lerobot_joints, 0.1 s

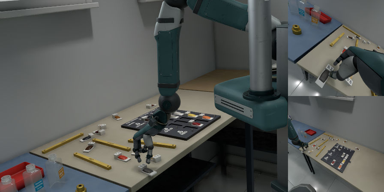R joints -51 54 122 -29 26, 335 379 41, -21 15 -97, 86 50 -11, 13, tips 15 27 125, 16 67 125, 6 43 74. Torso joints 799. Base. Camera -740 707 582, 92 -30 -26, -34 -93 -11
{"j1.pos": -50.6, "j2.pos": 54.1, "j3.pos": 121.9, "j4.pos": -29.4, "j5.pos": 25.6, "grip.pos": 13, "thumb_x.pos": 15.1, "thumb_y.pos": 27.0, "thumb_z.pos": 124.6, "index_x.pos": 15.6, "index_y.pos": 66.7, "index_z.pos": 125.4, "middle_x.pos": 6.1, "middle_y.pos": 43.1, "middle_z.pos": 74.1, "t1.pos": 798.9, "forward.pos": 0.0, "left.pos": 0.0, "turn_left.pos": 0.0}

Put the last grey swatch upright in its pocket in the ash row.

{"j1.pos": -50.8, "j2.pos": 56.3, "j3.pos": 120.8, "j4.pos": -30.6, "j5.pos": 25.7, "grip.pos": 5, "thumb_x.pos": 15.1, "thumb_y.pos": 33.0, "thumb_z.pos": 124.6, "index_x.pos": 15.6, "index_y.pos": 61.7, "index_z.pos": 125.4, "middle_x.pos": 5.7, "middle_y.pos": 43.5, "middle_z.pos": 74.0, "t1.pos": 798.8, "forward.pos": 0.0, "left.pos": 0.0, "turn_left.pos": 0.0}
